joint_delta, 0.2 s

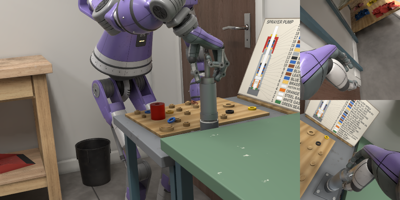R joints 95 29 -41 40 83 -84 -69, 649 -248 941, 0 0 -100, 36 93 0, 37, tips 15 21 124, 24 72 125, 7 73 125, -10 40 66. L joints 17 30 -59 47 -91 -26 151, 197 276 435, 0 0 -100, -100 1 0, 34, tips 15 -22 124, 21 -72 125, 4 -71 126, -12 -72 122. Torso joints 430. Base. Camera 1365 -990 1121, -78 59 -22, 62 78 -7

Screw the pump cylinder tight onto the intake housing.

R485512504537495515542491t500505500i500497500m500495500r500500500 L500500500500500500500501t500500500i500501500m500500500r500500500 B500500500
